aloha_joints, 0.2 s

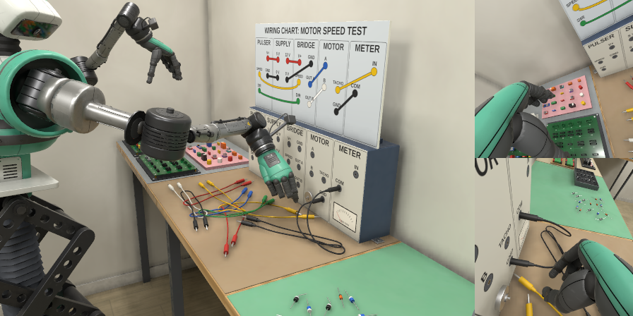R joints 64 64 -66 81 40 -96 146, 524 -548 74, 36 -17 -92, -54 -84 -5, 7, tips 15 31 124, 15 62 125, 6 44 74, -9 40 66, -21 39 60. L joints 91 9 -55 97 47 -115 65, 489 -39 353, 0 0 -100, -100 0 0, 96, tips 15 12 123, 21 -106 124, 4 -106 125, -13 -107 122, -28 -104 102. Torso joints 253. Base. Camera -292 -1152 510, 67 67 -31, 70 -71 -1
[1.594, 0.161, -0.956, 1.699, 0.824, -2.001, 1.131, 1.00, 0.015, 0.012, 0.123, 0.021, -0.106, 0.124, 0.004, -0.106, 0.125, -0.013, -0.107, 0.122, -0.028, -0.104, 0.102, 1.121, 1.118, -1.143, 1.408, 0.690, -1.674, 2.551, 0.07, 0.015, 0.031, 0.124, 0.015, 0.062, 0.125, 0.006, 0.044, 0.074, -0.009, 0.040, 0.066, -0.021, 0.039, 0.060, 0.253, 0.000, 0.000, 0.000]

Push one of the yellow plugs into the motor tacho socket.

[1.594, 0.160, -0.956, 1.699, 0.824, -2.002, 1.131, 1.00, 0.015, 0.012, 0.123, 0.021, -0.106, 0.124, 0.004, -0.106, 0.125, -0.013, -0.107, 0.122, -0.028, -0.104, 0.102, 1.104, 1.032, -1.169, 1.301, 0.616, -1.661, 2.604, 0.08, 0.015, 0.031, 0.124, 0.015, 0.063, 0.125, 0.006, 0.044, 0.074, -0.010, 0.040, 0.066, -0.021, 0.039, 0.060, 0.253, 0.000, 0.000, 0.000]
